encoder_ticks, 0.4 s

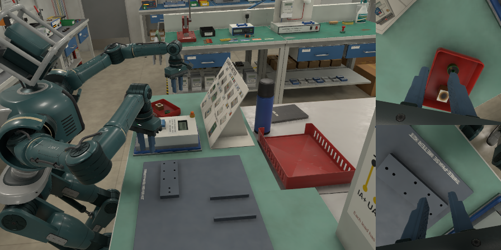R joints 106 48 -88 113 -75 98 16, 399 -180 141, 0 0 -100, -78 62 0, 30. L joints 110 37 -106 61 106 -94 -36, 578 303 142, 0 0 -100, -85 -52 0, 30. Torso joints 266. Base. Camera 418 -1020 710, 13 85 -51, 98 -18 -5
3251,2589,1046,3336,1196,3167,2225,30,3295,2470,845,2745,3249,974,1640,30,266,0,0,2048

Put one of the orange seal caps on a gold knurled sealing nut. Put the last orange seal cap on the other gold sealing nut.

done
